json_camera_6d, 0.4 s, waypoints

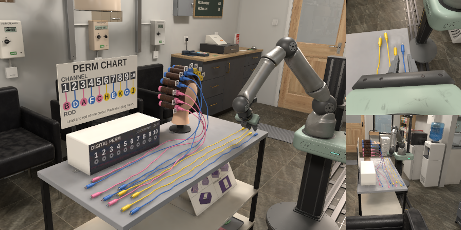R 409 67 1622, 43 51 75, 77 23 -60, 22. Base. Camera 1429, 4 -95 -32
{"arm": {"position": [0.409, 0.067, 1.622], "rotation": [0.478, -0.828, 0.294, 0.768, 0.231, -0.597], "gripper": 0.022}, "base": [0.000, 0.000, 0.000]}

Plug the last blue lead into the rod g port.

{"arm": {"position": [0.439, 0.087, 1.674], "rotation": [0.466, -0.832, 0.301, 0.781, 0.227, -0.582], "gripper": 0.022}, "base": [0.000, 0.000, -0.001]}
